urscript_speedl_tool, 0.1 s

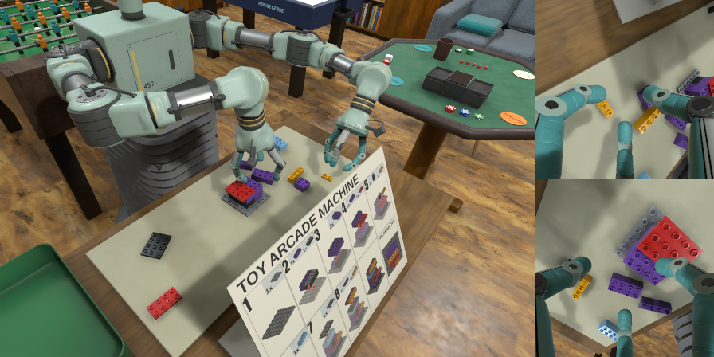R 5 550 603, 14 99 6, -85 9 52, 78, tips 0 -48 146, 39 23 148, -41 24 147. L 216 573 671, -34 80 -50, -45 -60 -66, 46, tips 0 31 146, 27 -16 147, -27 -15 146. Base. Camera 656, 3 69 72, 100 -5 0

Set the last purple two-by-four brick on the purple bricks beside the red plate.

speedl(in_tool([-0.037, 0.000, -0.007, 0.12, -0.20, -0.70]), a=5) # right
rq_move(98) # right
set_thumb([0.000, 0.000, 0.000]) # right
set_index([0.000, 0.000, 0.000]) # right
set_middle([0.000, 0.000, 0.000]) # right
speedl(in_tool([0.000, 0.000, 0.000, 0.00, 0.00, 0.00]), a=5) # left
rq_move(172) # left
set_thumb([0.000, 0.000, 0.000]) # left
set_index([0.000, 0.000, 0.000]) # left
set_middle([0.000, 0.000, 0.000]) # left
set_base([0.000, 0.000, 0.00])
